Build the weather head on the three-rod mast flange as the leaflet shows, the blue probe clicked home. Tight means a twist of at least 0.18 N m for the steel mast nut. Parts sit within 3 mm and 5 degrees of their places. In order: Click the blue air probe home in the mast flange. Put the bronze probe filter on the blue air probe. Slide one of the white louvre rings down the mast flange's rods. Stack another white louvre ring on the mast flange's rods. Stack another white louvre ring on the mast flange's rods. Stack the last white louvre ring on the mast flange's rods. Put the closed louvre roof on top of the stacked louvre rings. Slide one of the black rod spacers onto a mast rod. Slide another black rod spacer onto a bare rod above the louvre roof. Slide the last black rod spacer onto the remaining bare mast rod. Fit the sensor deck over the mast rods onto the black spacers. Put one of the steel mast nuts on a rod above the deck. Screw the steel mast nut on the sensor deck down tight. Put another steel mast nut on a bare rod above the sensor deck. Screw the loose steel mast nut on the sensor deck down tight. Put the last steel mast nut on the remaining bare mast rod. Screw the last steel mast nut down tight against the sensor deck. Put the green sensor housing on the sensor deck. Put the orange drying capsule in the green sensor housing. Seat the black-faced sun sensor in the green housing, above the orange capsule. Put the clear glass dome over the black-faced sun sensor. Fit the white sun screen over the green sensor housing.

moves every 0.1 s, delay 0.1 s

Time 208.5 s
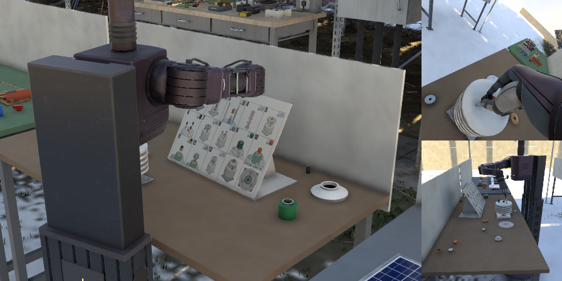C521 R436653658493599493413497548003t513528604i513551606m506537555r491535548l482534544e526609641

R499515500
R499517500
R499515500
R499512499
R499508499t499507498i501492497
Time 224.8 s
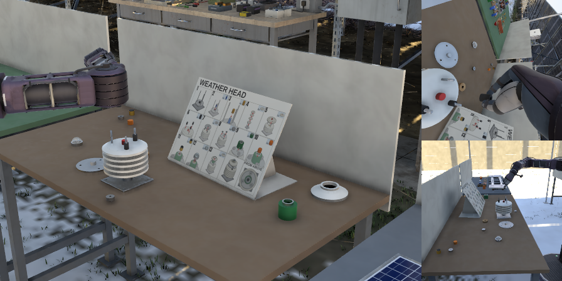C521 R428635669548582532445500583003t512528605i513549606m505537554r492536548l482534544e441594573

R485536503501503500500
R492520501
hold
hold
R499499500
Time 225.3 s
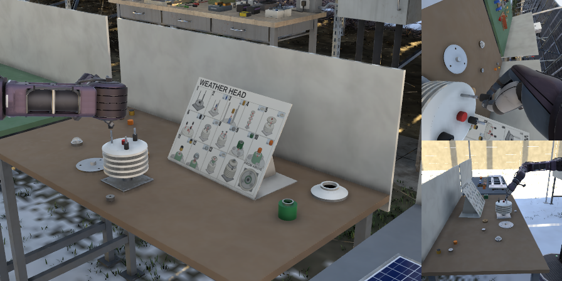C521 R422650670549582530449499586003t512528605i513549606m505537554r492536548l482534544e439603577

R499500500
R499502500
R499504499e500499500
R499507499
R499507499
R499505500
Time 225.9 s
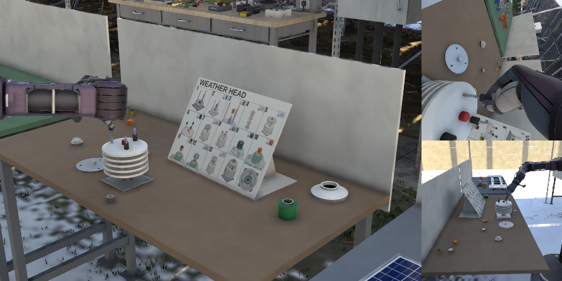C521 R422651670549582530449499586003t512528605i513549606m505537554r492536548l482534544e439603578

hold
R498500500
hold
R498500499
R498504499
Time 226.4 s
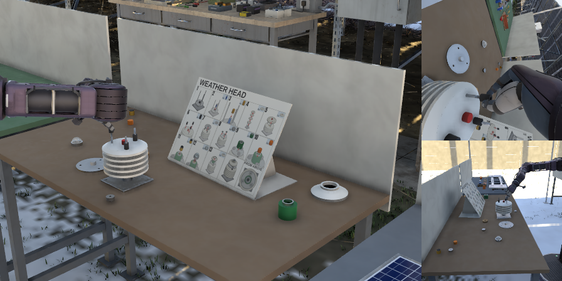C521 R422653670549582530449499586003t512528605i513549606m505537554r492536548l482534544e439604578

R498509500
R499514500
R499517500t502510497
R499515500
R498512499
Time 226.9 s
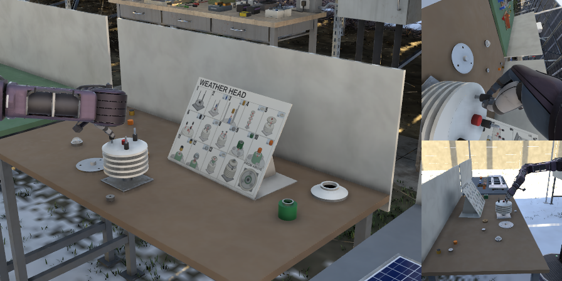C521 R422659670549582530449499586003t512528605i513550606m505537554r492536548l482534544e439607578

R498506499
hold
hold
Rt501507498i501493498
Rt500502499i500498499
R499499500t500499500i500501500
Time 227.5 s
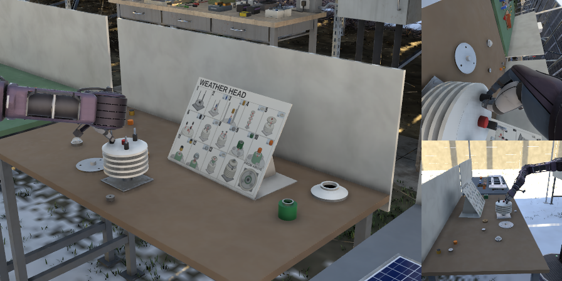C521 R422662670549582530449499586003t513528605i513550606m505537554r492536548l482534544e438609578

Rt500497500i500503500
Rt500495500i499505500
Rt500492500i499508499m500499503r500500502l500499503
Rt500496500i499506500m500498504r500500503
Ri500503500m500500506r500499503
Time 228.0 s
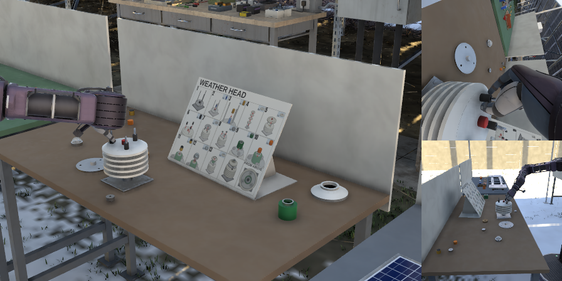C521 R422662670549582530449499586013t512521605i512556605m505536556r492536549l482534545e438609578

Rm500500504r500497504l501499503
Rm500501503r500498503
R499498500m500500502r500499503l501499502
R499491500m500500502l500500502
R498483500r500500502
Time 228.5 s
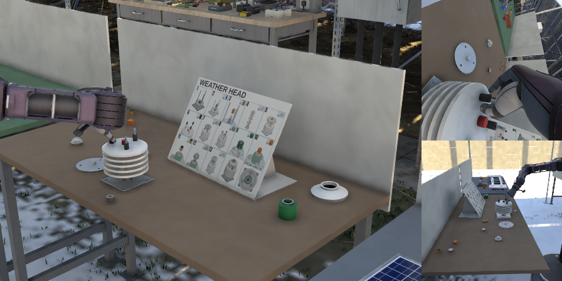C521 R422661670549582530449499586014t512521605i512558606m506536561r492533554l482532549e438609578

R498476499
R498474499
R499483500
R499493500
hold
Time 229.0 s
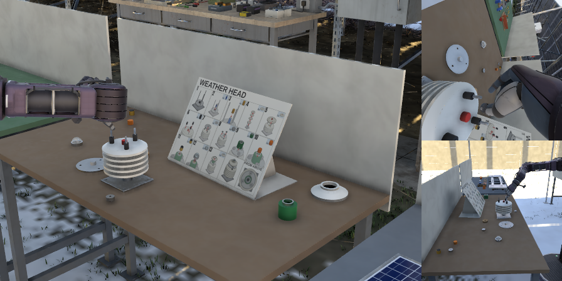C521 R422652670549582530449499586014t512521605i512558606m506536562r492533555l482533550e439604577

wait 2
Rt500497501i500504501m499500504
Rt500488501i500514501m499503517
Rt500477500i503523500m498520535
Rt500473498i506525498m498547538
Rt500479497m500547527
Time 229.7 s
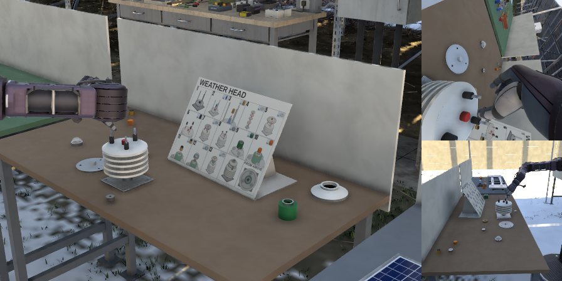C521 R422651670549582530449499586031t512511606i513571607m505538579r492533555l482533550e439604577

Ri505510498m502534509
Rm502517500
hold
hold
hold
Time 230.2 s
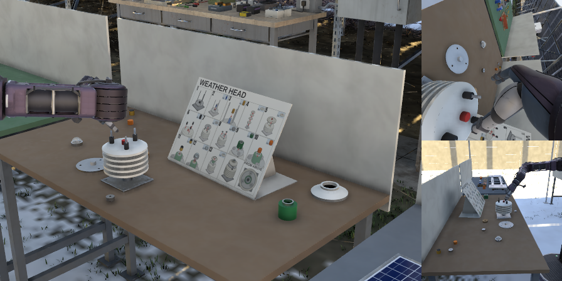C521 R422651670549582530449499586081t512490603i520588605m505589605r492533555l482533550e439604577

hold
R487508494499503505500t500509502i500495501m500493501
R476516488498507510500t500518502i500488501m500487501e499509499
R469522484496509513500i500488500m500487500
R466524485495510515500t500512500m500489500
R468526493495510515500t500510500i500493499m500489500
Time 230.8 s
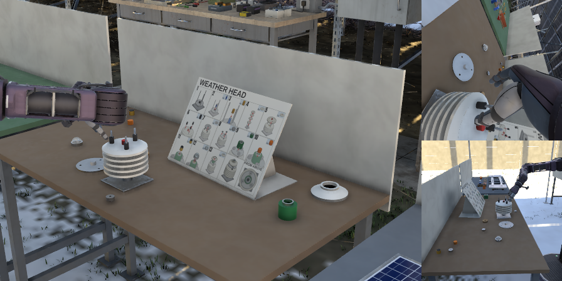C521 R414657665541588524456496590062t512504605i520577606m505579606r492533555l482533550e439607577

R474526505496510515500t500510500i500488500m500488500
R482524523496510514500t500506500i500487500m500488500
R488523537496509513500t500504500i500495500m500494500
R494521547497508512500t500499500i500499500m500499500
R498519550497507511500t501510498i500495499m500495498r500501499l500500499
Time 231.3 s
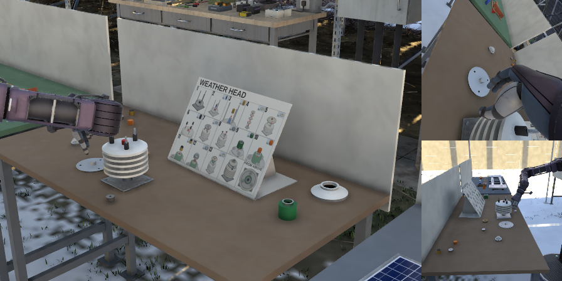C521 R401671671519598510475495597036t512515605i520563605m505563606r492533555l482533550e433617588

R499518551497507511500t500502500i500497500m500499500r500501500l501500500e472505542
R499517549498507510500t501511497i500494499m500493498r500501499l500500499e468505541
R499517536499505507500t500497501i500501501m500501501r500500501l500500501e471507531
R500517522500503504500i500501500
R501511510
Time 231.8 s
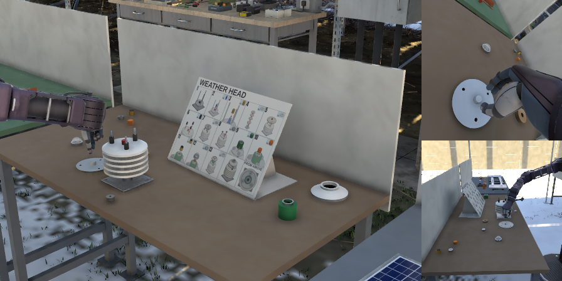C521 R400682695501600503488497599024t513523603i520559605m505558604r492534555l482533549e418621608

Rt500497500
hold
hold
hold
hold
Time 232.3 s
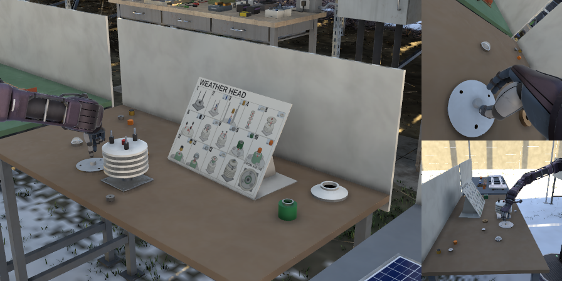C521 R400685698500600503489497599032t513517604i520561605m505561605r492534556l482533550e414623610

R499499500
hold
R499499500
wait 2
R498509500
R498519500
R498522500
R498517500
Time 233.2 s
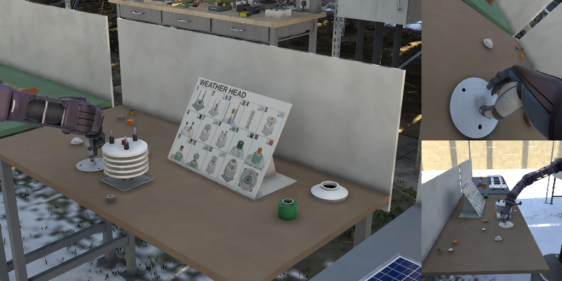C521 R400689698500600503489497599032t513517604i520561605m505561605r492534556l482533550e412625611

R499510499
hold
hold
hold
Rt500505500i500496500m500495500
hold
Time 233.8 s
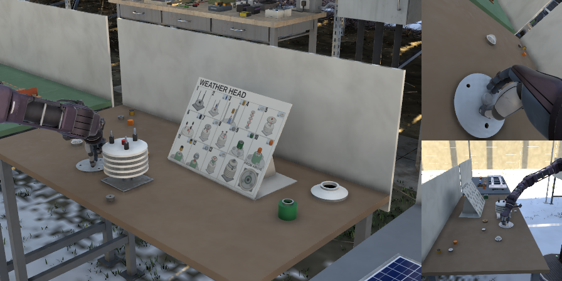C521 R400694698500600503489497599032t513517604i520561605m505561605r492534556l482533550e410627612

Rt500505500i500496500m500494500
Rt500504500i500496500m500494500
Rt500504500i500496500m500494500
Rt500504500i500496500m500494499
Rt500499500i500496500m500494499
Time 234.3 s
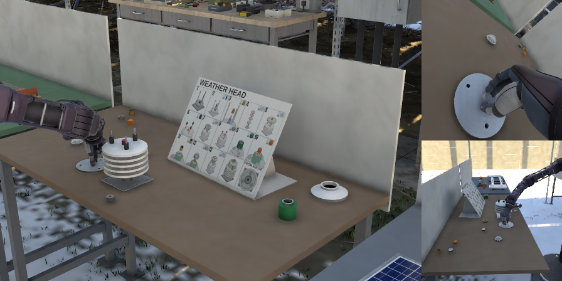C521 R400694698500600503489497599018t513523605i520555605m505552606r492534556l482533550e410627612

Ri500496500m500499499
Ri500496500
Ri500496500
Rt500502500i501500500
Rt500508498i500498499m500497499r500500499l500500499
Rt501513497i499496498m500495498r500500497l501500498
Rt501509498i499496499m500496499
R498498500t501509498i499496499m500496499l501501498
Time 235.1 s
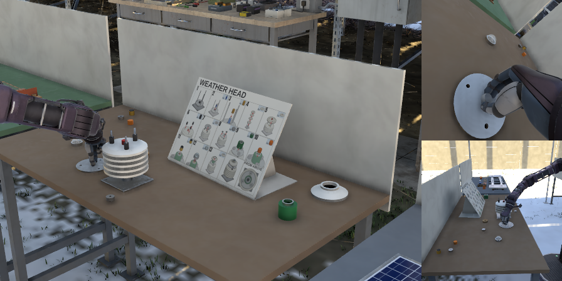C521 R400694698500600503489497599014t513524604i520551605m505550605r492534554l482533549e410627612

R498493500i499495498m500495498r500500498l501500498
R499487500t501510498i499494498m500494498r500500498
R499484500r500500498l500500498
R498486499r500500498l500500498
R498491499t501512496i499494498r500500498
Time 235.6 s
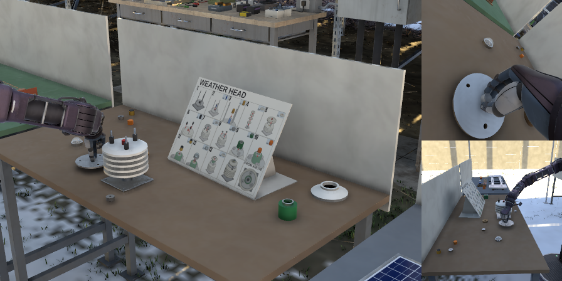C521 R400689698500600503489497599014t513524605i520550605m505549605r492534551l483533546e412625611

Rt501514496m500494497r500500498l500500498
Rt501515496i498493498m499493497r500500498
R499499500t501515496
Rr500501499l500501499
R499496500
